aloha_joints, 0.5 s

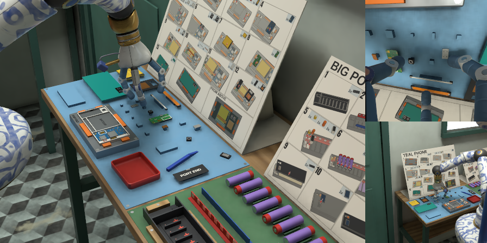R joints -145 -53 -116 105 -71 67 -1, 542 24 44, 13 -22 -97, 52 85 -13, 76, tips 0 -46 146, 40 23 147, -40 23 147. Torso joints 480. Base. Camera 40 -1073 717, 42 74 -53, 87 -49 0
[-2.534, -0.923, -2.022, 1.834, -1.232, 1.168, -0.009, 0.53, 0.000, -0.046, 0.146, 0.040, 0.023, 0.147, -0.040, 0.023, 0.147, 0.480, 0.000, 0.000, 0.000]

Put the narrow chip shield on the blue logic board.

[-2.493, -0.960, -1.980, 1.814, -1.170, 1.160, -0.092, 0.24, 0.000, -0.028, 0.132, 0.019, 0.012, 0.133, -0.020, 0.012, 0.133, 0.480, 0.000, 0.000, 0.000]
